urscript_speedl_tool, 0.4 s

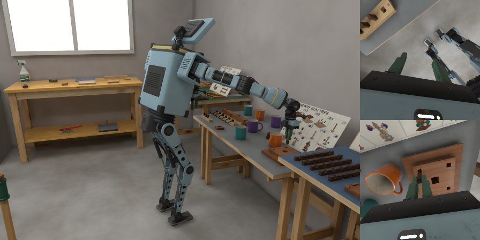R 666 599 1569, 0 100 1, 31 1 -95, 11. L 117 559 2158, 0 100 0, -45 0 -90, 66. Base. Camera 706, 0 29 96, 100 0 0

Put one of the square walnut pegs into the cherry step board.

speedl(in_tool([0.000, 0.002, 0.019, 0.00, 0.01, 0.01]), a=5) # right
rq_move(255) # right
speedl(in_tool([0.000, 0.000, 0.000, 0.00, 0.00, 0.00]), a=5) # left
rq_move(102) # left
set_base([0.000, 0.000, 0.000])
